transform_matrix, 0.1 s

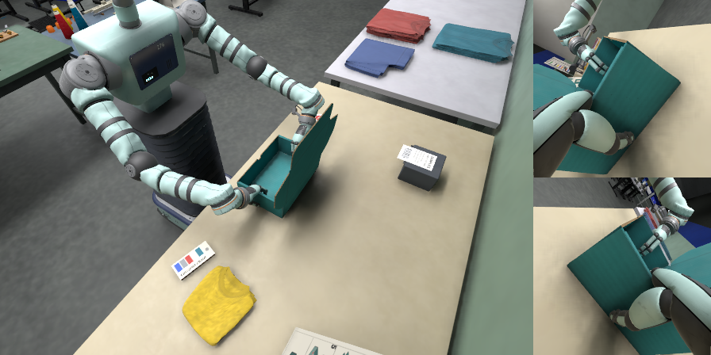R 616 -151 800, 20 12 -97, 2 99 13, 7, tips 12 36 104, 18 54 105, 4 58 104. L 623 117 801, 20 -14 -97, -1 99 -15, 6, tips 12 -37 103, 17 -55 105, 4 -56 105. Base. Camera 935 -530 1579, -36 49 -79, 84 55 -4
right matrix: -0.980 0.018 0.200 0.616 0.043 0.992 0.123 -0.151 -0.196 0.129 -0.972 0.800; gripper: 0.007; thumb: 0.012 0.036 0.104; index: 0.018 0.054 0.105; middle: 0.004 0.058 0.104
left matrix: -0.979 -0.012 0.201 0.623 -0.042 0.989 -0.142 0.117 -0.197 -0.148 -0.969 0.801; gripper: 0.006; thumb: 0.012 -0.037 0.103; index: 0.017 -0.055 0.105; middle: 0.004 -0.056 0.105
base: 0.000 0.000 0.000

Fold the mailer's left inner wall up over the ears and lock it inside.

right matrix: -0.979 0.007 0.205 0.616 0.035 0.990 0.133 -0.153 -0.202 0.138 -0.970 0.785; gripper: 0.008; thumb: 0.012 0.035 0.104; index: 0.018 0.055 0.105; middle: 0.004 0.058 0.105
left matrix: -0.979 -0.007 0.206 0.624 -0.036 0.990 -0.137 0.120 -0.202 -0.142 -0.969 0.786; gripper: 0.007; thumb: 0.012 -0.036 0.103; index: 0.017 -0.056 0.104; middle: 0.004 -0.057 0.105
